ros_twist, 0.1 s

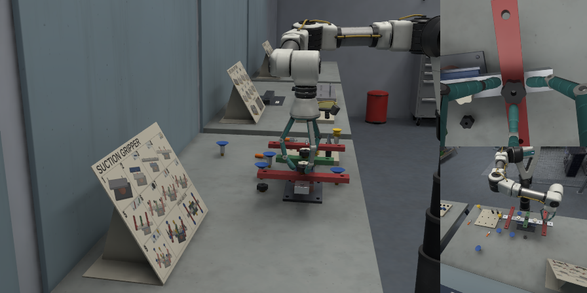R 539 24 139, -1 0 -100, 88 47 -1, 44, tips 0 -28 200, 24 14 199, -25 14 199. Base. Camera 1136 1337 603, -25 -93 -27, -97 26 0

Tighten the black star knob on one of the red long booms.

twist: {linear: {x: 0.000, y: 0.000, z: 0.000}, angular: {x: 0.00, y: 0.00, z: 0.00}}
gripper: {position: 0.038}
thumb: {thumb_x: 0.000, thumb_y: 0.059, thumb_z: 0.000}
index: {index_x: -0.040, index_y: -0.031, index_z: 0.001}
middle: {middle_x: 0.040, middle_y: -0.031, middle_z: 0.001}
cmd_vel: {linear: {x: 0.000, y: 0.000}, angular: {z: 0.00}}
